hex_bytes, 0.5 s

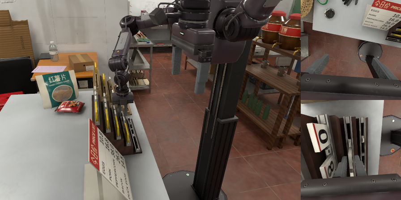R -129 628 1048, 0 100 0, 97 0 23, 19. L 94 196 503, 0 100 0, -34 0 94, 110. Base. Camera 743, 2 46 89, 100 -3 0

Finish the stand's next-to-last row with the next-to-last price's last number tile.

AAD8155F4800800800D41800800800800800800000800800800
